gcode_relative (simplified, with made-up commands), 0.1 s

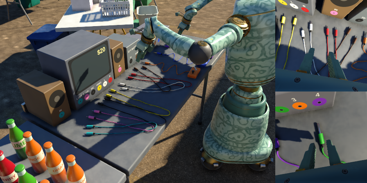R 577 -184 46, 38 3 -93, 7 -100 0, 26. L 501 458 179, 38 -2 -93, 2 -100 2, 32. Base. Camera -146 1423 804, 46 -66 -59, -84 -55 -4

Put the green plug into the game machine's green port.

T1 G91 G1 X3.5 Y0.0 Z-8.8
